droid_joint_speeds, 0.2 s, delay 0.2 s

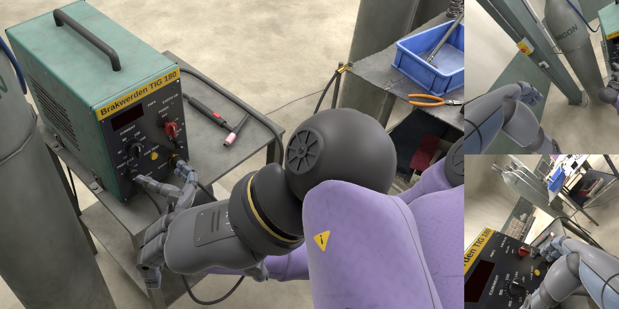R joints 46 -1 -8 76 108 93 -1, 633 -397 895, 71 -71 0, -65 -65 -41, 83, tips 17 -11 104, 26 92 107, 7 92 107. L joints 141 8 -84 82 92 -97 74, 500 -13 1202, 0 0 -100, -100 0 0, 83, tips 17 11 104, 26 -92 107, 7 -92 107. Torso joints 235. Camera 464 209 1601, 3 -69 -73, -100 -4 -1

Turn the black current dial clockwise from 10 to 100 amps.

done
